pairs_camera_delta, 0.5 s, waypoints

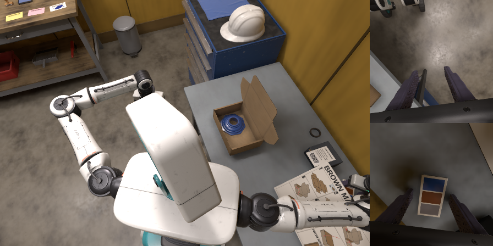R 786 326 1070, 9 42 90, -90 -35 25, 83. L -150 -45 1103, 6 49 87, -98 -15 15, 60. Base. Camera 1928, -6 -49 -87

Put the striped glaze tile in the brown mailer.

R: position x=+0 y=-1 z=+0 rotation rx=+0.0 ry=+0.0 rz=-0.1 grip=-41 | L: position x=+0 y=+0 z=+0 | base forward=+0 left=+0 turn_left=+0.0
